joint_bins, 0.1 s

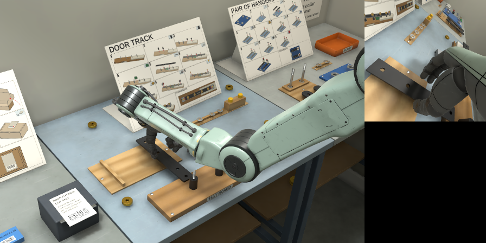R joints -25 32 66 -37 -105 98, 657 134 906, 0 0 -100, 17 -99 0, 51, tips 19 21 149, 31 91 150, 8 92 150, -13 48 79. Torso joints 736. Base. Camera -355 666 1812, 71 -41 -57, -48 -87 4

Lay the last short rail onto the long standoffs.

128 128 128 128 128 128 112 128 128 128 128 128 128 128 128 128 128 128 128 128 128 128 128
